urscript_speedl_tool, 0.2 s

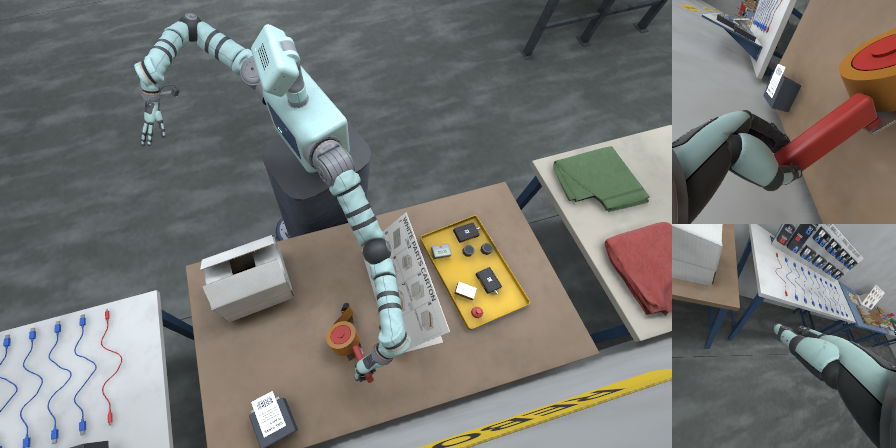R -639 1100 916, 9 98 15, -52 17 -84, 41, tips 58 74 73, 29 123 78, 5 132 82. L 72 1320 107, 13 95 -29, 92 0 40, 16, tips 12 -25 104, 18 -53 105, 4 -54 105. Base. Camera 1480, -2 90 43, 100 2 0

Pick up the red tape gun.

speedl(in_tool([0.000, 0.000, 0.000, 0.00, 0.00, 0.00]), a=5) # right
rq_move(124) # right
set_thumb([0.000, 0.000, 0.000]) # right
set_index([0.000, 0.000, 0.000]) # right
set_middle([0.000, 0.000, 0.000]) # right
speedl(in_tool([0.017, 0.001, -0.238, 0.00, 0.37, -0.01]), a=5) # left
rq_move(251) # left
set_thumb([0.000, 0.000, 0.000]) # left
set_index([0.000, 0.000, 0.000]) # left
set_middle([0.000, 0.000, 0.000]) # left
set_base([0.000, 0.000, 0.00])
